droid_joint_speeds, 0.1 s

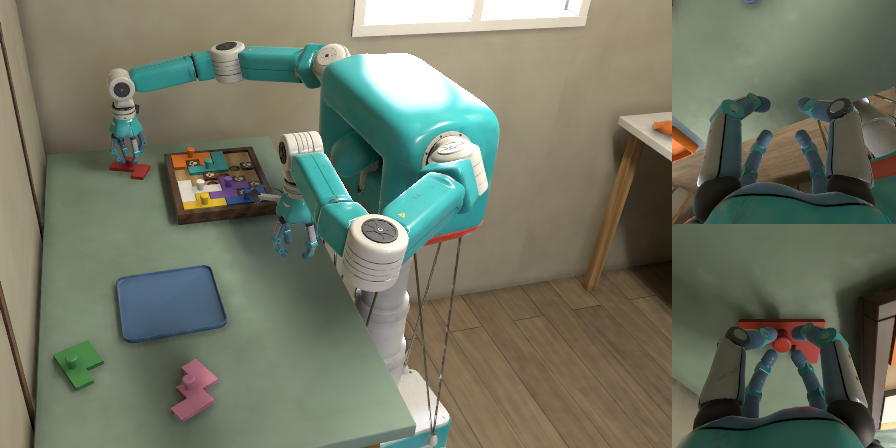R joints 56 65 -57 51 86 -81 -111, 516 -569 38, -1 0 -100, -28 96 0, 27, tips 0 -20 123, 20 0 123, 0 21 123, -20 0 124. L joints 76 53 -60 132 -86 97 17, 316 161 177, 1 0 -100, 22 -98 0, 45, tips 0 29 123, 29 0 123, 0 -29 123, -29 0 123. Torso joints 477. Base. Camera 767 1214 993, -38 -74 -55, -91 42 6

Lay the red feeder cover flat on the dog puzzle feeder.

[-0.02, -0.02, 0.00, -0.03, -0.01, 0.02, -0.02, 0.89, 0.000, -0.004, -0.020, -0.034, 0.000, -0.039, 0.000, -0.022, -0.038, 0.062, 0.000, -0.036, 0.00, 0.00, 0.00, 0.00, 0.00, 0.00, 0.00, 0.65, 0.000, 0.000, 0.000, 0.000, 0.000, 0.000, 0.000, 0.000, 0.000, 0.000, 0.000, 0.000, 0.000, 0.000, 0.000, 0.00]
